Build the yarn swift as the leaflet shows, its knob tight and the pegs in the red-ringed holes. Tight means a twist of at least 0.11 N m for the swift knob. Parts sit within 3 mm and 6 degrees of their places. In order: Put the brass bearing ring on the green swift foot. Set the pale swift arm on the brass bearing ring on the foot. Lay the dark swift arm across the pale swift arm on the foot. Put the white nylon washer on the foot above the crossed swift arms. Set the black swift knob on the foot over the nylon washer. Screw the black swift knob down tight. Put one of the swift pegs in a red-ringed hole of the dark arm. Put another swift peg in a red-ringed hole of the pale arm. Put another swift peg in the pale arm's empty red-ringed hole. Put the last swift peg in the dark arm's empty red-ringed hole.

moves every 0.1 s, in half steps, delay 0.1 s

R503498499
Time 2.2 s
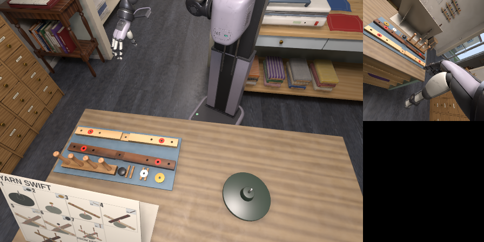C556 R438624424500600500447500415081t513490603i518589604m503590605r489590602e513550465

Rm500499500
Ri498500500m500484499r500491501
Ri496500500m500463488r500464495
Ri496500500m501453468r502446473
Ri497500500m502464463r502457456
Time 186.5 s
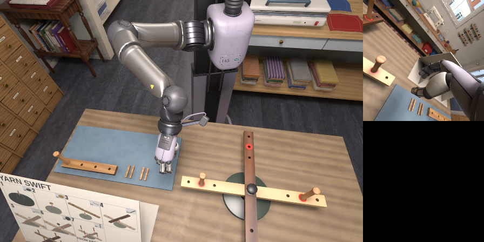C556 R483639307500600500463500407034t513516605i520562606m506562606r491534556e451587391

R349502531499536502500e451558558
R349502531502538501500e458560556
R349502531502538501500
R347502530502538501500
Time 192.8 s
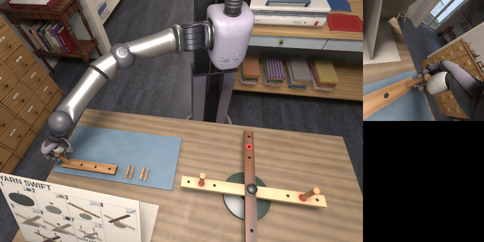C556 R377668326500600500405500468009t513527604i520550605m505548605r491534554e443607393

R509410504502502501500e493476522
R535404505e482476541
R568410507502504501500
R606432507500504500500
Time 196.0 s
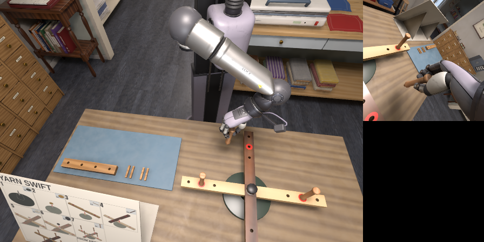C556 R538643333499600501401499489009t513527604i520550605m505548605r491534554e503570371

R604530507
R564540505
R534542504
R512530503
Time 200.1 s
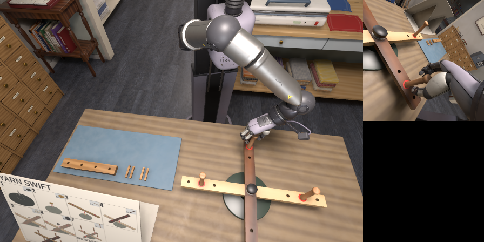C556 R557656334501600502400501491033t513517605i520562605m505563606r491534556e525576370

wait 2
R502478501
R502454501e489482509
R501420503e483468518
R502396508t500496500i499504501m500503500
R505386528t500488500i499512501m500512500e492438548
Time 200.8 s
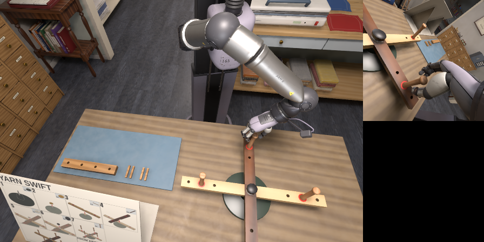C556 R558649334501600502400501491033t513516605i520562605m505563606r491534556e523572372

R509390552t500487500i500513500m500513500e497430561
R515408578e506426574
R517430593e506434577
R516448595i500501500e506446567
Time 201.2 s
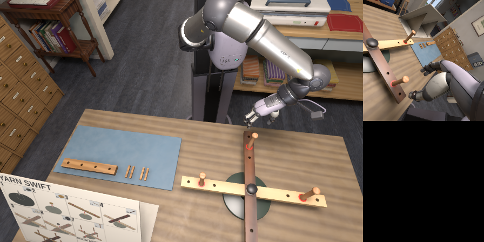C556 R559635340501600501400501490057t513505605i520574605m505575606r491534556e523564379

R515462585e500460553
R511472566e497474537
R508482549e498482525
Re498490513
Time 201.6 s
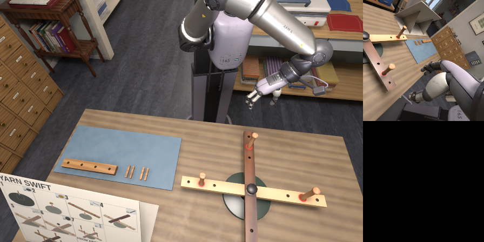C556 R561628353501600501400501490060t513503605i520576605m505576606r491534556e523557388

R502494516
hold
hold
hold
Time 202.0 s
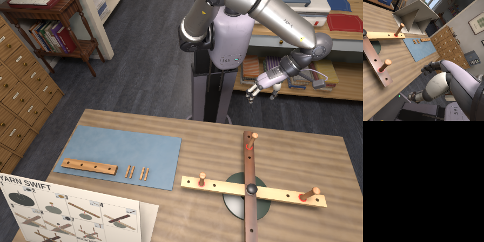C556 R561627357501600501400501491060t513503605i520576605m505576606r491534556e523555390

hold
hold
hold
hold
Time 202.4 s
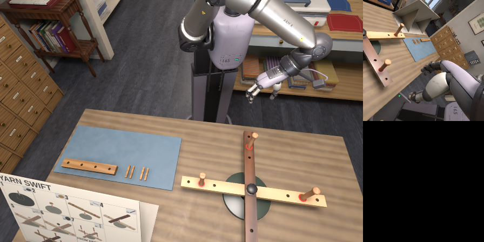C556 R561627357501600502400501491060t513503605i520576605m505576606r491534556e523555390

hold
hold
hold
hold
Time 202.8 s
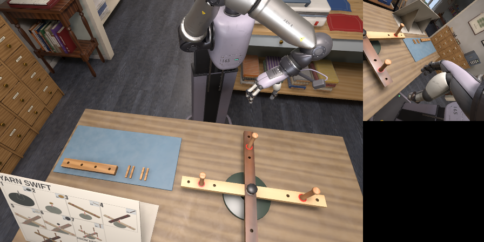C556 R561627357501600502400501491060t513503605i520576605m505576606r491534556e523555390

done
